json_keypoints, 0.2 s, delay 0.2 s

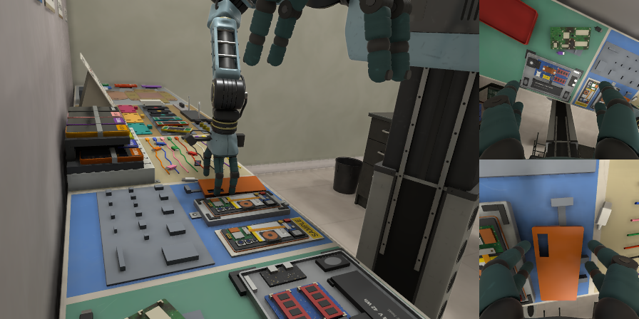R 196 -381 30, -4 -10 -99, -41 -91 11, 83, tips 19 -49 131, 19 50 131, -19 50 131, -19 -50 131. L 449 22 350, 0 0 -100, 0 -100 0, 112, tips 19 66 131, 19 -66 131, -19 -66 131, -19 66 131. Base. Camera 726 201 356, -68 -66 -32, -71 70 7
{"right": {"points": [201.4, -368.7, 149.3, 217.1, -334.3, 24.3, 175.4, -427.8, 35.9], "thumb": [18.6, -49.3, 131.2], "index": [18.6, 49.9, 131.3], "middle": [-18.6, 49.6, 131.2], "ring": [-18.6, -49.9, 131.2]}, "left": {"points": [449.1, 21.7, 469.6, 449.0, -43.9, 349.5, 449.0, 87.8, 349.8], "thumb": [18.6, 66.1, 131.0], "index": [18.6, -66.1, 131.0], "middle": [-18.6, -66.1, 131.0], "ring": [-18.6, 66.2, 131.0]}, "base": [0.0, 0.0, 0.000]}

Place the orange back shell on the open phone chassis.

{"right": {"points": [201.3, -369.6, 139.1, 217.1, -335.6, 14.1, 175.4, -428.6, 25.6], "thumb": [18.6, -48.9, 131.1], "index": [18.6, 49.8, 131.3], "middle": [-18.6, 50.0, 131.4], "ring": [-18.6, -49.9, 131.3]}, "left": {"points": [448.8, 22.0, 469.7, 448.9, -43.6, 349.6, 448.8, 88.1, 349.8]}, "base": [-0.3, -0.1, 0.000]}
